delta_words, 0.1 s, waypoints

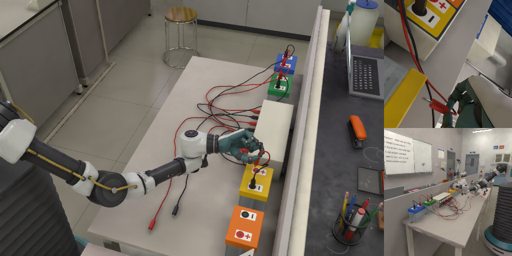R 215 834 783, 72 -1 -69, 69 -11 72, 0, tips 17 36 106, 20 54 107, 7 45 63, -10 43 56, -22 42 51. Base. Camera 1019, 0 67 74, 100 0 0

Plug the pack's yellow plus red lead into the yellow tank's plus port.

R right 2 down 4 tipnear 1 tipright 2 open 1t501505498i500497498m500499500r500499500l501500500 B499500500
